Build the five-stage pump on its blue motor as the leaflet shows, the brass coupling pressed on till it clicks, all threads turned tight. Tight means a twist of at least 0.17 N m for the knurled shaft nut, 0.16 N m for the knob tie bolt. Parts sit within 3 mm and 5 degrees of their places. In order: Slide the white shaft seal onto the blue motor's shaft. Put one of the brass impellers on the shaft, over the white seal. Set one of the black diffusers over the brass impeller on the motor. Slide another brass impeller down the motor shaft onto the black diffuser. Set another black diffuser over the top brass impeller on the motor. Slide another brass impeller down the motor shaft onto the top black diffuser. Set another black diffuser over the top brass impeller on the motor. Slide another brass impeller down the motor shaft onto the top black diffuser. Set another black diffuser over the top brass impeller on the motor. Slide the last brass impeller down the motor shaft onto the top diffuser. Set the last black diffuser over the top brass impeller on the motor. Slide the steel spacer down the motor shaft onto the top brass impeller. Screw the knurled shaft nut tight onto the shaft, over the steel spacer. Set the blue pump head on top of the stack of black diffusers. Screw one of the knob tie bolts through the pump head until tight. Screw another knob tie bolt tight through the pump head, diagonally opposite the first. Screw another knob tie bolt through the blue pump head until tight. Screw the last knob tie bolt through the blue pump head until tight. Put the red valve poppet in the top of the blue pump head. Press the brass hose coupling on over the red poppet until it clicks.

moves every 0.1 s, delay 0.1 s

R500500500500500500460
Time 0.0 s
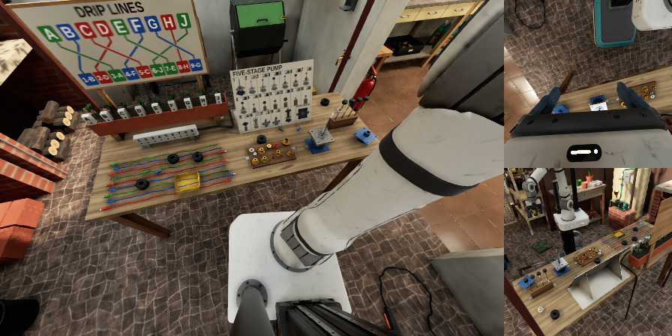C559 R613602333500600500400500494110e543512278

R496503503500499500460
R489508506499498500460
R479515512497497500500
R469522518496495500460
R464526522496494500460
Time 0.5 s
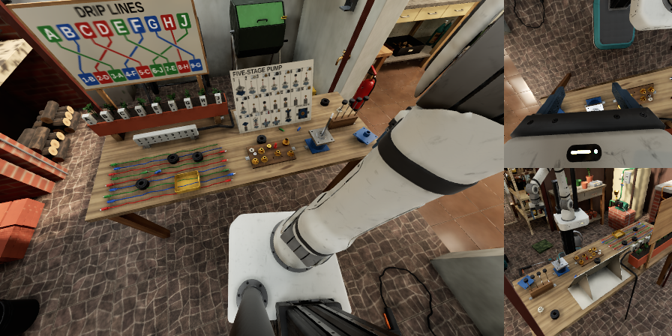C559 R604608338501600496401500489082e543512279

R462527523496493500460
R461528523496493500500
R461528523496493499500
R461528523496494499500
R461528523496494500500
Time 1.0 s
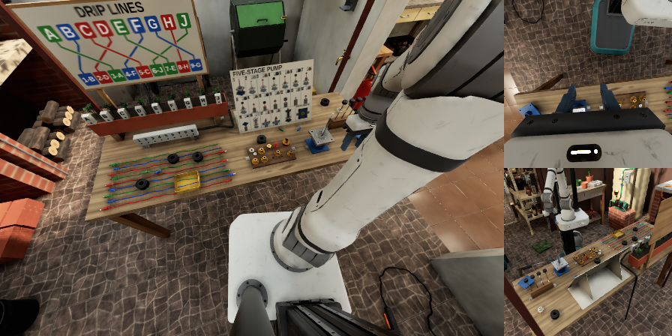C559 R583623350504599488403501477042e544513288

R461528524496493500500
R461528524496493499500
R461528524496493499500
R462528524496493499500
R462528524496494499500
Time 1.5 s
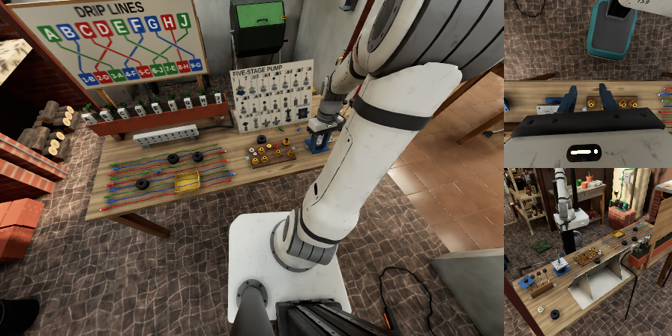C559 R561639363508598480407500464042e543518307

R461528524496494499500
R461528524497493499500
R462528524497493499500
R462528525496494499500
R461528525496494498500
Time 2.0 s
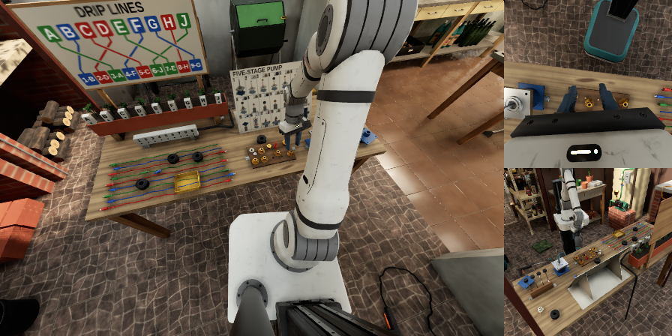C559 R540654375514596474412500453042e534529328

R461528525497493498500
R462528524497493498500
R462528524496494498500
R462528525496494498500
R462528525497493498500
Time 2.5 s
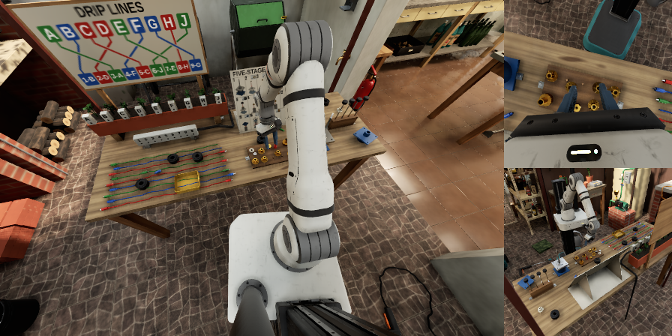C559 R518670388522593469418500442042e519546345

R462528524497493498500
R463527523497493498500
R464526523497494498500
R470521519498495498500
R479515513499496499500
